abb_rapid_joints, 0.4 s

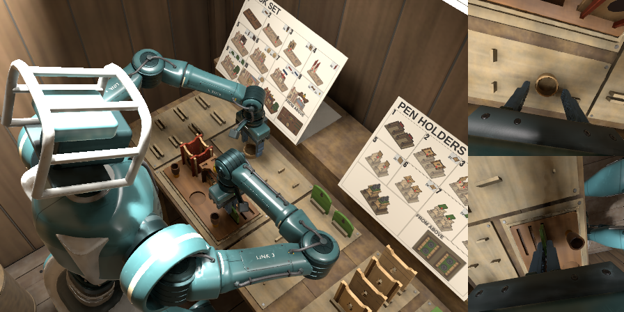R joints 75 30 -88 120 76 -91 6, 339 -67 62, 0 1 -100, -99 11 1, 5. L joints 91 13 -108 68 -82 74 -133, 545 64 42, 0 0 -100, 11 99 0, 62. Torso joints 369. Base. Camera -95 -573 1191, 40 45 -80, 74 -67 -1
T_ROB_R: MoveAbsJ [75.1,30.3,-87.8,120.4,76.4,-91.4,5.9], vmax, fine, tool0;
T_ROB_R: g_MoveTo 5.0;
T_ROB_L: MoveAbsJ [90.6,13.4,-108.3,67.6,-82.2,73.6,-133.3], vmax, fine, tool0;
T_ROB_L: g_MoveTo 62.4;
Set_torso [369.4];
Set_base [0.0,0.0,0.0];

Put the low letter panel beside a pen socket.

T_ROB_R: MoveAbsJ [73.9,30.3,-89.1,119.8,74.2,-90.5,5.1], vmax, fine, tool0;
T_ROB_R: g_MoveTo 0.3;
T_ROB_L: MoveAbsJ [90.6,13.4,-108.3,67.6,-82.2,73.6,-133.2], vmax, fine, tool0;
Set_base [-0.2,0.0,0.0];
